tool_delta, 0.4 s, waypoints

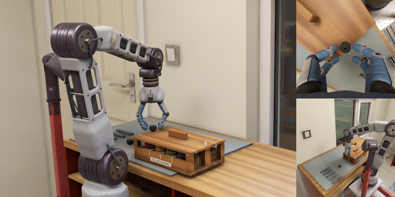R -5 490 1719, 0 100 0, -100 0 1, 37, tips 18 -27 146, 18 27 146, -18 26 146, -18 -26 147. Base. Camera 601, -1 22 98, 100 5 0

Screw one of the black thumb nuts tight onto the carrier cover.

R504512500500500417501t500500500i500500500m500500500r500500500 B500500500
